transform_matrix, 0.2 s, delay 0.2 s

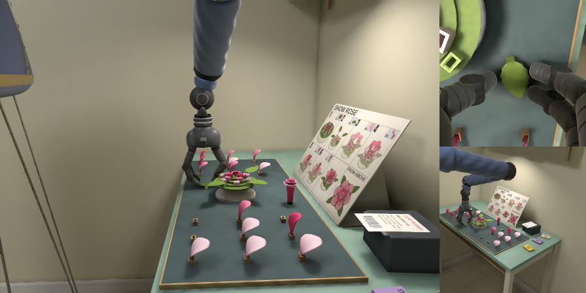R 661 -14 842, 1 1 -100, -95 32 -1, 37, tips 0 -31 176, 15 29 178, -15 29 178. Base. Camera 435 -926 1174, 28 93 -23, 96 -29 -2
matrix: -0.318 -0.948 0.014 0.661 -0.948 0.318 0.008 -0.014 -0.012 -0.010 -1.000 0.842; gripper: 0.037; thumb: 0.000 -0.031 0.176; index: 0.015 0.029 0.178; middle: -0.015 0.029 0.178
base: 0.000 0.000 0.000

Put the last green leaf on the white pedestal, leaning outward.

matrix: -0.318 -0.948 0.014 0.661 -0.948 0.318 0.009 -0.013 -0.013 -0.011 -1.000 0.838
